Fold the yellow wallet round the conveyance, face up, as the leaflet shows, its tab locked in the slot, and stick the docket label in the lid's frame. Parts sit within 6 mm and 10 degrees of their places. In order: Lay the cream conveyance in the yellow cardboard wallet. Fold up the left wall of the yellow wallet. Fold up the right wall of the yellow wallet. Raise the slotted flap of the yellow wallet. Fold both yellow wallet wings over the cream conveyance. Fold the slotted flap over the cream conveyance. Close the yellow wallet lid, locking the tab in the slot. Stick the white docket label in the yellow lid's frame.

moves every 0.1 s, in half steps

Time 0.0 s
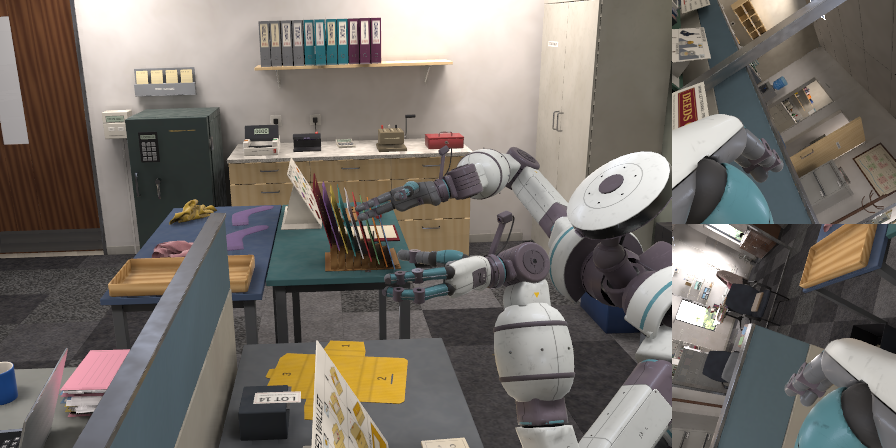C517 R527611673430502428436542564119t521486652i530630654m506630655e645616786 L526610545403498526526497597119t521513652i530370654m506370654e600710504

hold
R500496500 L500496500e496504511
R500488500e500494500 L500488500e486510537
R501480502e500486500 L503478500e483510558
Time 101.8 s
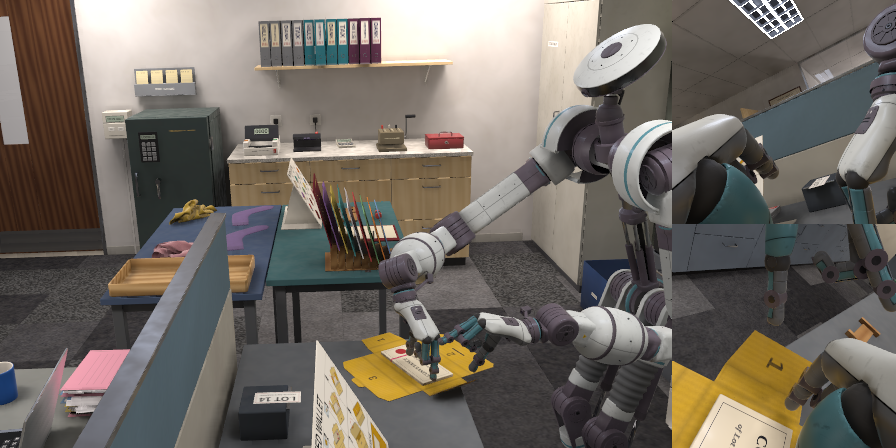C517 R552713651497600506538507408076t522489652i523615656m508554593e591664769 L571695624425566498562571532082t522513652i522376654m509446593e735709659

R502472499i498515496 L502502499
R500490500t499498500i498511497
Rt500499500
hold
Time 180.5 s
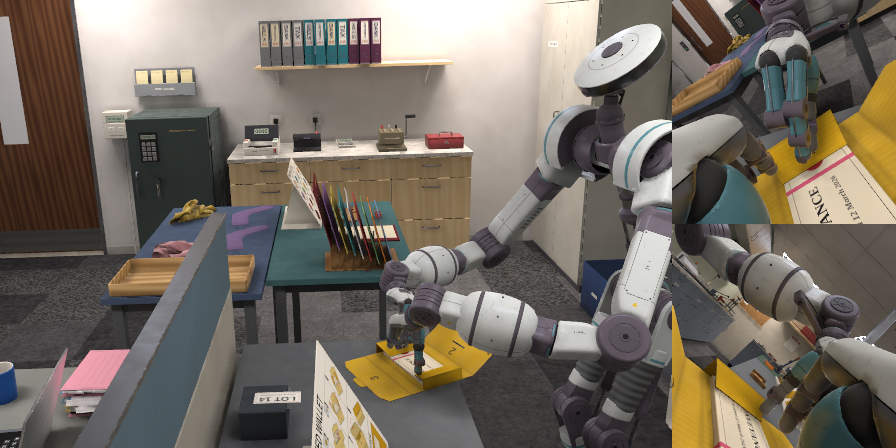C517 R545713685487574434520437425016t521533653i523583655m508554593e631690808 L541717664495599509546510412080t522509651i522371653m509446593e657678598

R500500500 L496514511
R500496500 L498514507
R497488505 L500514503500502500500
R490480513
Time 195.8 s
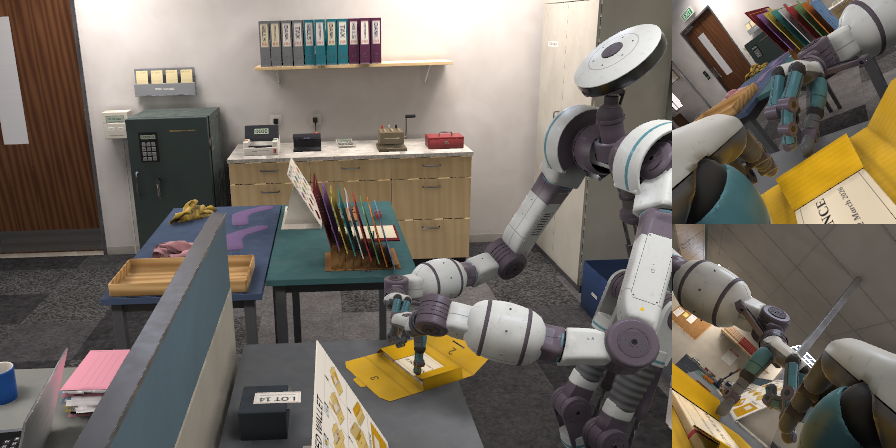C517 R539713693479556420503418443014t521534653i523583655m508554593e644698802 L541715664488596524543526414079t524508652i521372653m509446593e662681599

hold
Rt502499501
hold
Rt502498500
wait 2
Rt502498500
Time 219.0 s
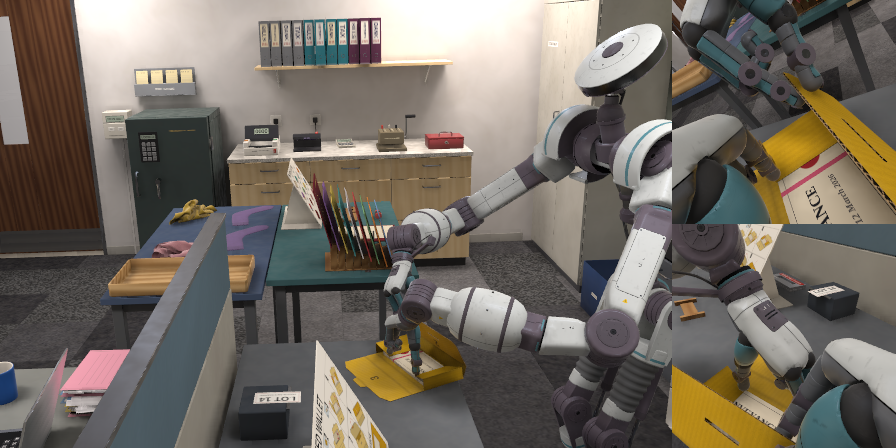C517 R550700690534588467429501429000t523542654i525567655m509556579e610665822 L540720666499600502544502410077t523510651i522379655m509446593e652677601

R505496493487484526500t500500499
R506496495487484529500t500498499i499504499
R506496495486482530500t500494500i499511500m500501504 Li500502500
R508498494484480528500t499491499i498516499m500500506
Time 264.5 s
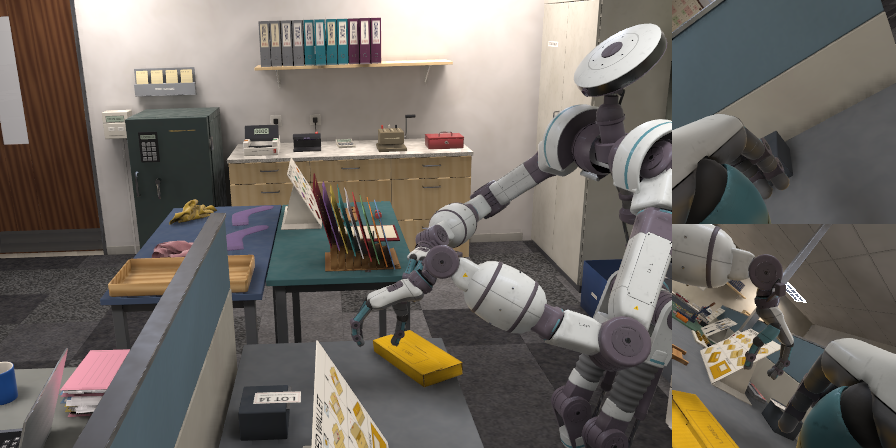C517 R552690715466575443468434432016t522532654i523584655m509554592e641659856 L520687630480598499597520514066t522484653i530398655m506396655e658681601

R502494560498526491500e575526516 L432486445497506531500t500491500i500511500m500511500
R502496560499526493500e587544502 L424488438495508532500t500492500i500511500m500511500
R498498548501522494500e576546492 L417492433495508535500t500492500i500511500m500511500
R496500534500516497500e554536490 L416494432496508537500t500491500i500511500m500511500
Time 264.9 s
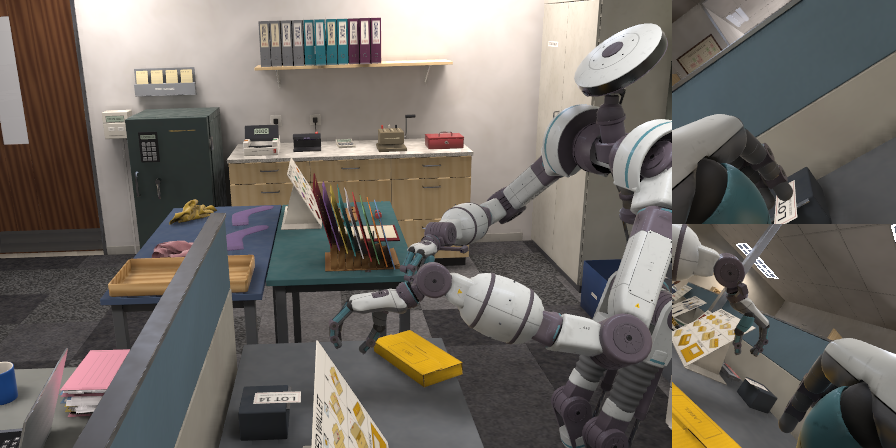C517 R552689726461576448455435438016t522532654i523584655m509554592e657665858 L505684619461592498592539509045t522475653i530411655m506408655e657678599

R497502515500508497500 L419504435495508535500t500491500i500506500m500511500
R497502505 L421506435495506535500t500492500i500506500m500505500
R498498501500502500500 L429502444497506531500t500497500m500504500
L445508457496506524500t500501500i500502500m500501500
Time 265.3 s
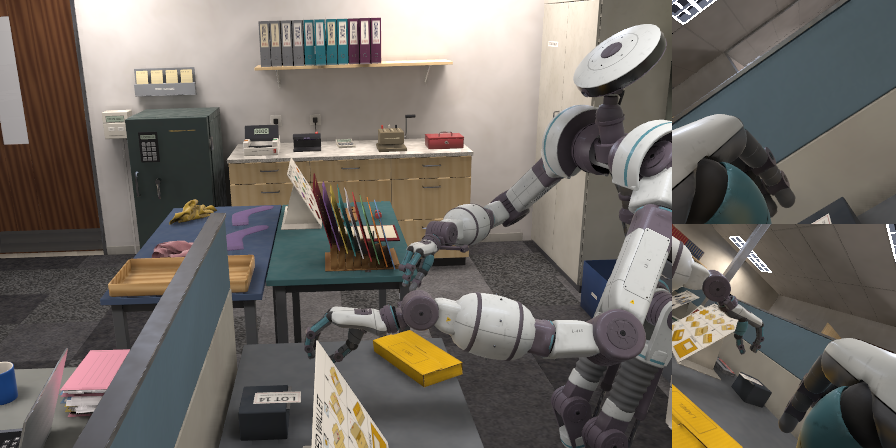C517 R552689728460577450452436440016t522532654i523584655m509554592e660668857 L486684604440580499580560502027t522466653i529420655m506418655e652675597

L469502474497502515500t500496499i500504499m500503499
R500500500 Lt500499500i501500500m500501500
Lt500498500i500501500m500501500
Li500498500
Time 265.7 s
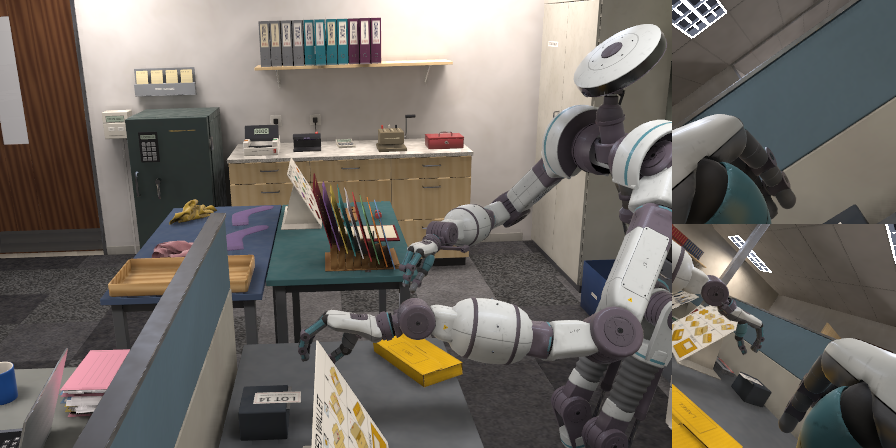C517 R552689728460577450452436440016t522532654i523584655m509554592e661668857 L483684602436577498577564501024t522465653i530421655m506420654e651673597

Li500499500
L500502500
R499498498
L498500501
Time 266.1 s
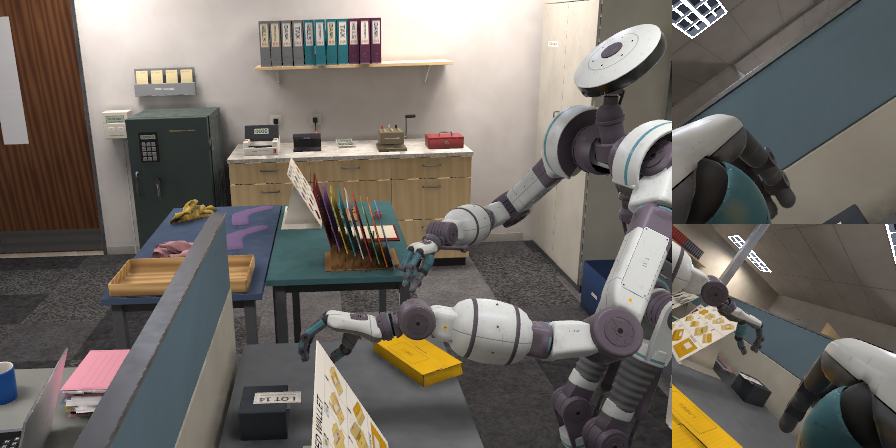C517 R552689728460577450452436440016t522532654i523584655m509554592e661668856 L483684602436577498577564501024t522465653i530420655m506420654e651673597

L498498501
hold
hold
hold
L499520498500500510500
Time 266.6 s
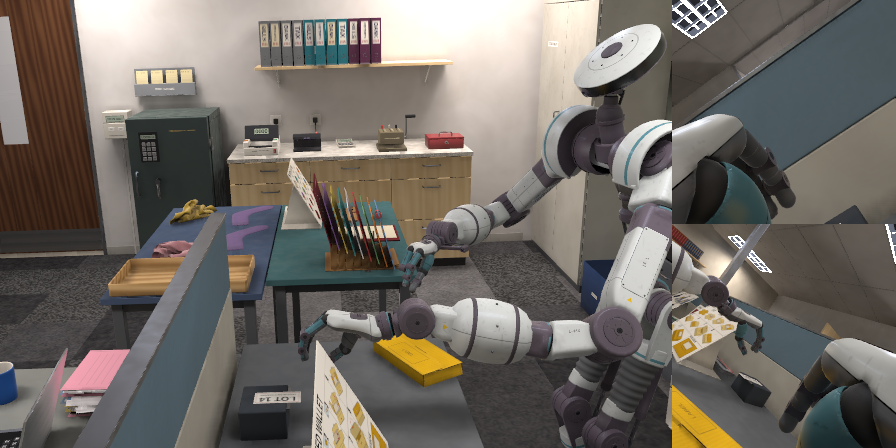C517 R552689728460577450452436440016t522532654i523584655m509554592e661668856 L483684602436577498577564501024t522465653i530420655m506420654e650673597

L497540500501500520500
L497564500500500526500
L494566499500500531500
L493574501498500532500
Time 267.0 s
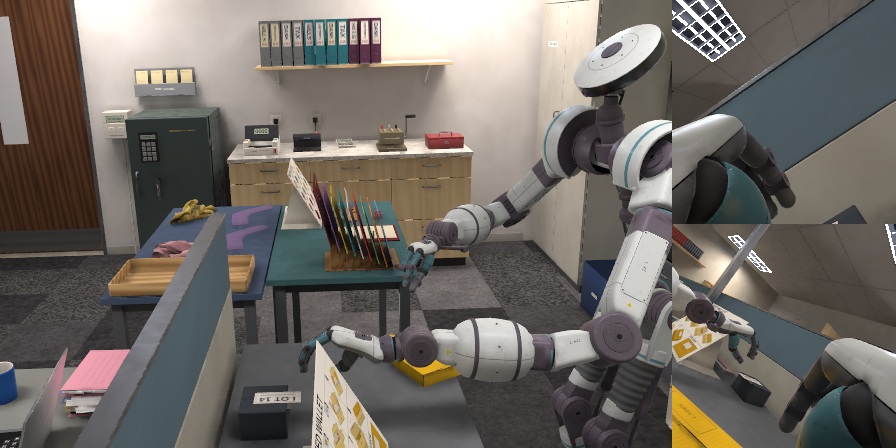C517 R552688728460577450452436440016t522532654i523584655m509554592e661668856 L482694602423564499564577501024t522464653i530420655m506420654e653679603

L492574499498500532500
L484562500500500526500
L476550499500500518500
L469530500
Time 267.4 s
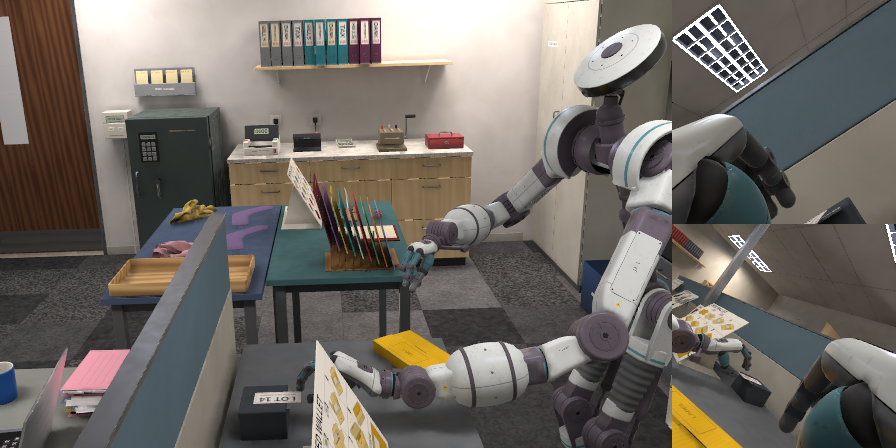C517 R552689728460577450452436440016t522532654i523584655m509554592e661669856 L479705602413550499550587501024t522464653i530420655m506420654e647680609

L469520500500500503500
L473508501
R500500500 L479506499
L489504499
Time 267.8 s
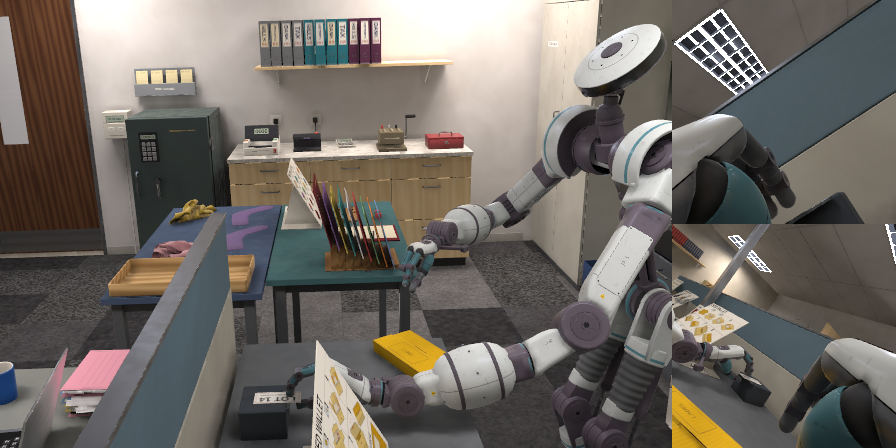C517 R552689728460577450452436440016t522532654i523584655m509554592e661668856 L472709602412547499547588501024t522464653i530420655m506420654e639675613

hold
hold
hold
hold
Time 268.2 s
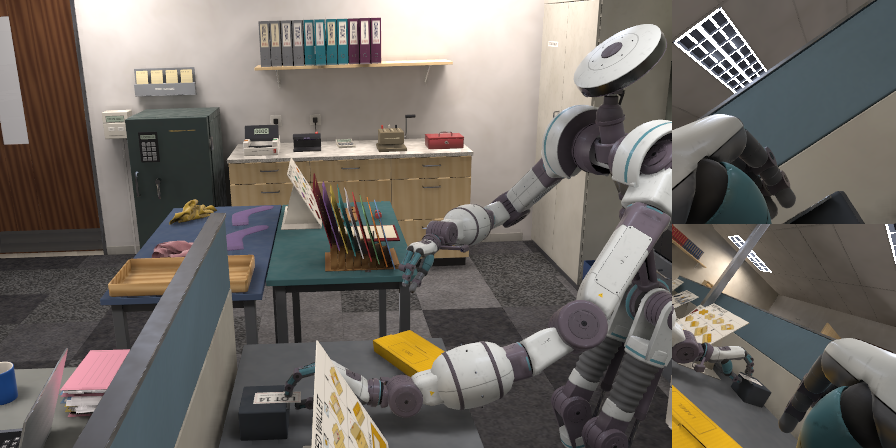C517 R552688728460577450452436440016t522532654i523584655m509554592e661668856 L472709602412547499547588501024t522464653i530420655m506420654e638675613

hold
Lt500497500i500504500m500503500
Lt500495500i500505500m500505500
Li500505500m500505500
Lt500496500i500505500m500505500
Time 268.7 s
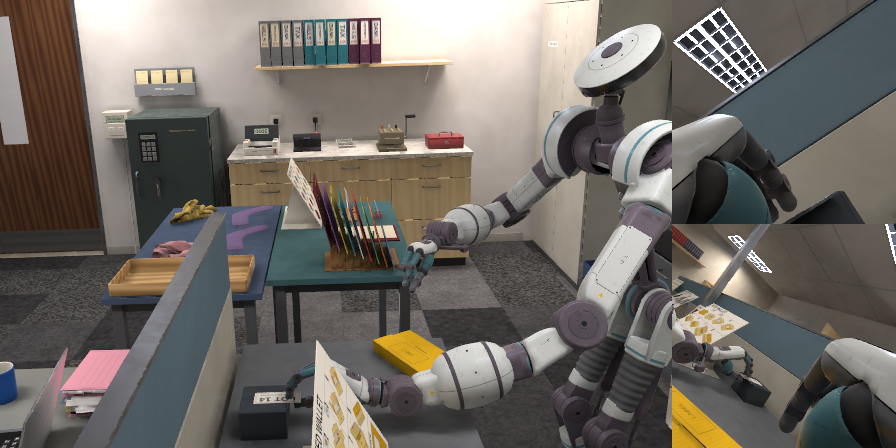C517 R552688728460577450452436440016t522532654i523584655m509554592e661668856 L472709602412547499547588501015t522460653i530425655m506425655e638675613

Lt500496500i500505500m500505500
Lt499496500i500506500m500505500
Lt499496500i500506500m500505500
Lt500496500i500506500m500505500
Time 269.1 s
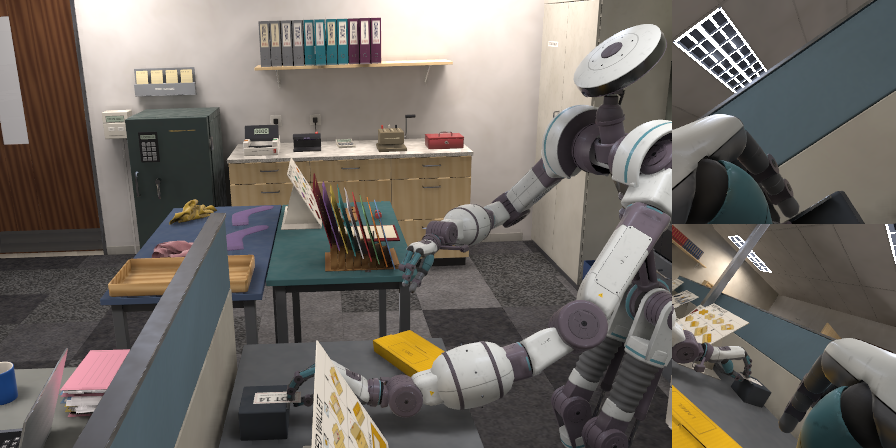C517 R552688728460577450452436440016t522532654i523584655m509554592e661668856 L471709602412547499547588501004t521456653i530431655m506431655e638675613

Lt500495500i500501500m500505500
Lt500499499i500502499m500501499
Lt500496498i500505498m500502498
Lt501492497i499509497m500503498
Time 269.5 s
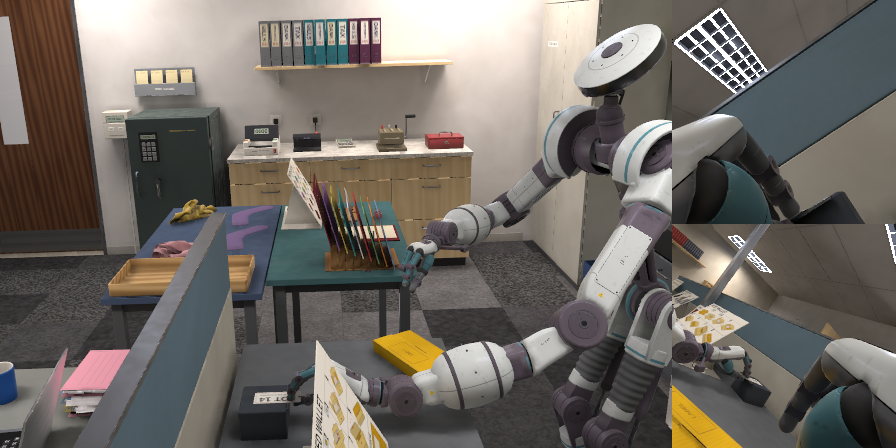C517 R552689728460577450452436440016t522532654i523584655m509554592e661668856 L471709602412547499547588501002t521454653i530432655m506432655e638675613

Lt501489497i499510497m500505498
hold
hold
hold
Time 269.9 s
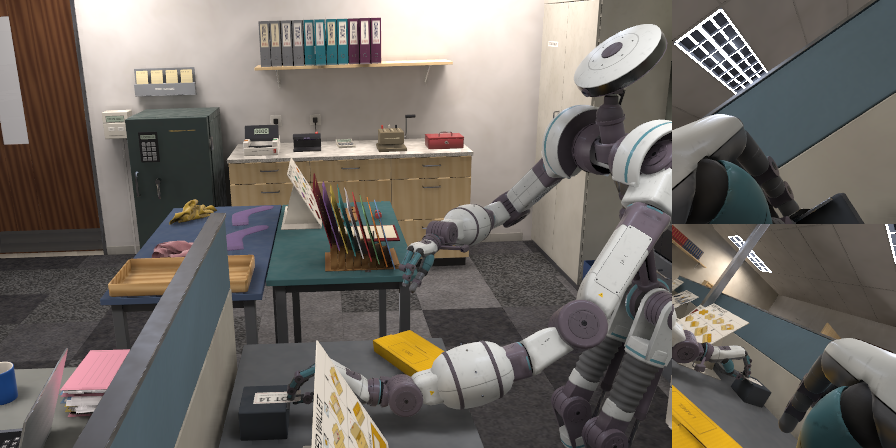C517 R552689728460577450452436440016t522532654i523584655m509554592e661668856 L472708602412547499547588501000t521451652i530433655m506432655e638675613

L500488500i500510496
L500470500t501493497
L500450500t501492498m500505498
L504434502
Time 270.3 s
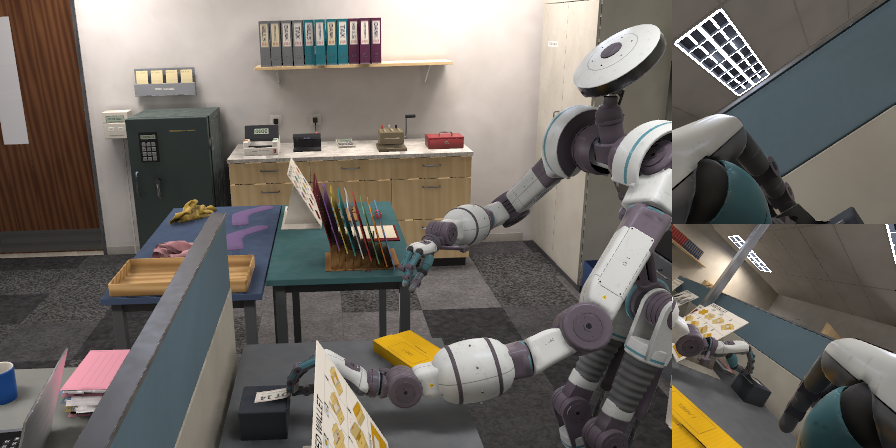C517 R552689728460577450452436440016t522532654i523584655m509554592e661668856 L471701602412547499547588501000t521451652i530435654m505434654e640675611

L511428507500504500500
L519432513499508498500
L535446528497514497500
L554464544495522494500
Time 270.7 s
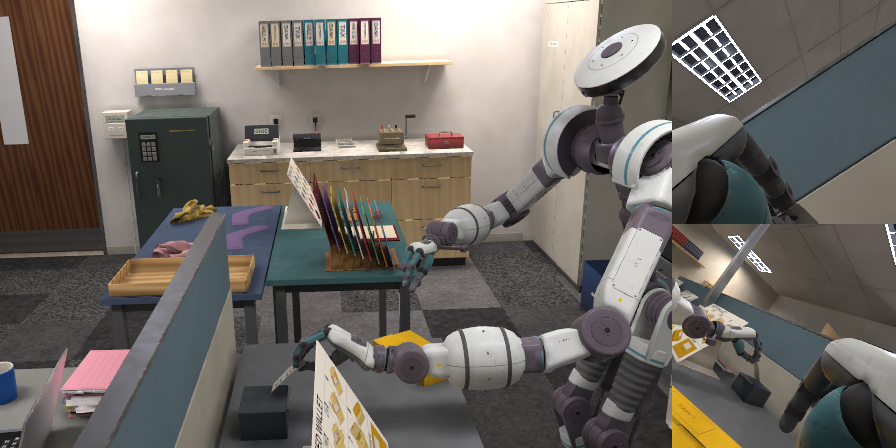C517 R552689728460576450452436440016t522532654i523584655m509554592e661668856 L477688607413549504549587496000t521451653i530435654m505434654e648676603

L567478557495530491500
L576484565495534491500
L580494567495536491500
L581500568497536490500
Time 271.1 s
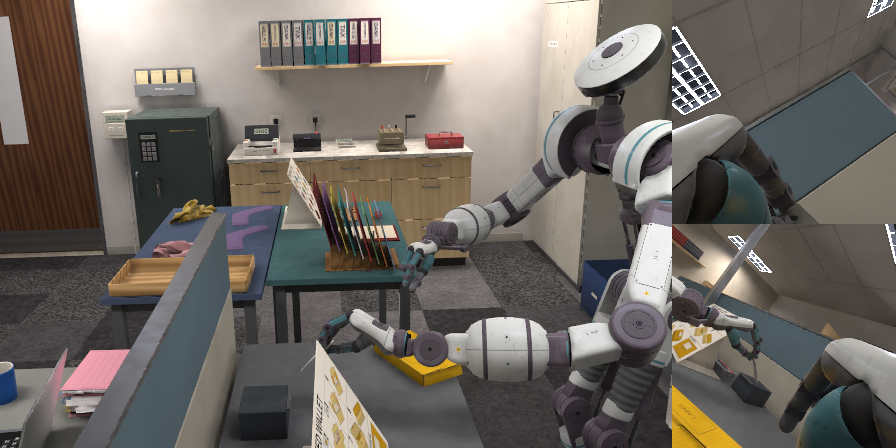C517 R552688728460576450452436440016t522532654i523584655m509554592e661668856 L491685620418554519552584482000t521451653i530435654m505434654e659666584

R497500497 L580500567496536488500
R494500492500498500500 L580502569496536488500
R485498476500494500500 L580502567496538488500
R476498458500492500500 L580504567496538488500
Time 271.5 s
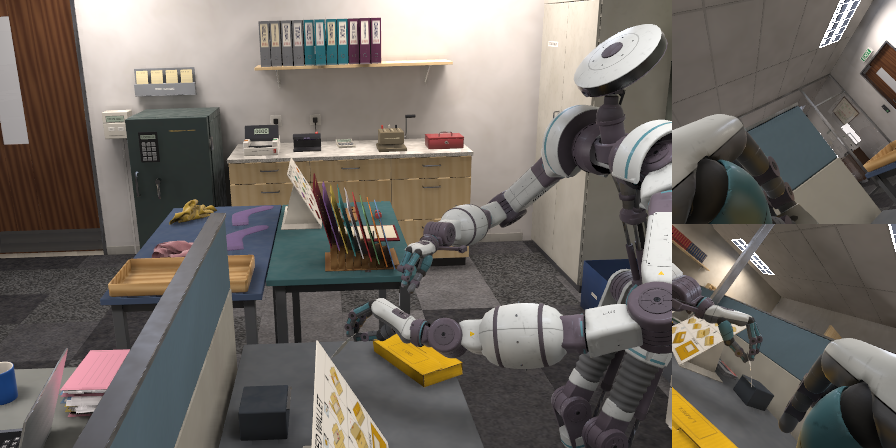C517 R550688725461576448454435439016t522532654i523584655m509554592e657668856 L511685637431562537551578464000t521451653i530435654m505434654e663649569

R463502435500488500500 L579506565496536488500
R454508421500484500500 L577508566494536487500
R449514415500482500500e400492450 L577508566494536487500
R452522418500484500500e409494445 L575508568496536488500
